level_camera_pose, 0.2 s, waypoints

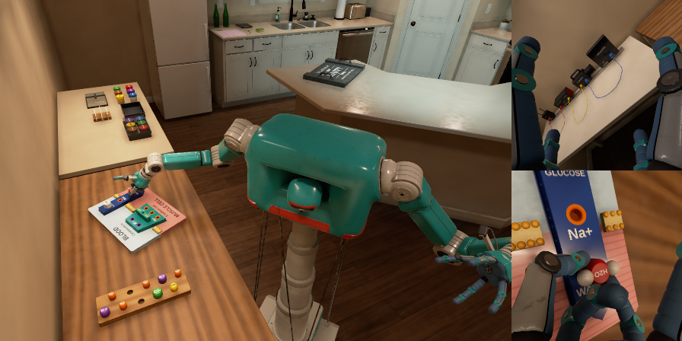R -545 992 1239, -63 78 4, 7 1 100, 22, tips 0 -18 123, 94 0 110, 0 17 124, 17 0 79. L 502 651 501, -91 14 -38, -38 3 92, 126, tips 0 73 123, 73 0 123, 0 -73 123, -73 0 123. Base. Camera 1904, 2 57 82, 100 -3 0
R364748560437578504507501600022t500500500i500500500m500500500r500500500 L626663375409514462462503592126t500500500i500500500m500500500r500500500 B500500500

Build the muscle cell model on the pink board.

R364748560437578504507501600032t500492500m500508500r500500501
